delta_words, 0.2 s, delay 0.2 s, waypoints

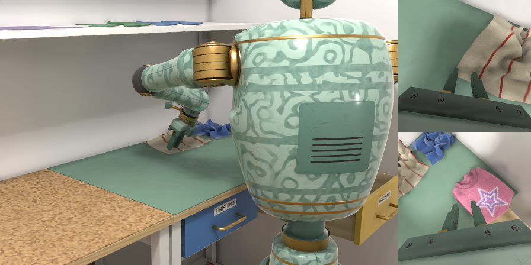R 287 347 1734, -16 86 48, 95 0 32, 29. L -97 482 1732, -42 87 26, 54 1 84, 30. Base. Camera 1312, 0 24 97, 100 0 0

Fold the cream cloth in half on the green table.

R down 1 away 1 tipaway 0 L right 2 down 4 away 2 cw 10 open 10 B500500500
